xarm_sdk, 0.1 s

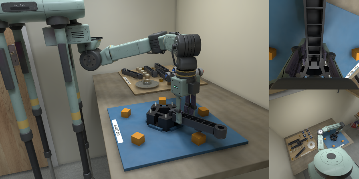R 492 -511 78, 0 0 -100, -96 -29 0, 36. Base. Camera 181 -1066 419, 23 91 -35, 96 -26 -6
arm.set_servo_cartesian([491.8, -510.6, 78.2, 179.8, 0.1, -72.9])
arm.set_gripper_position(255)
base.move(0.0, 0.0, 0.0)

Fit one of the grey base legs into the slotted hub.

arm.set_servo_cartesian([491.8, -510.6, 64.2, 179.8, -0.1, -72.9])
arm.set_gripper_position(0)
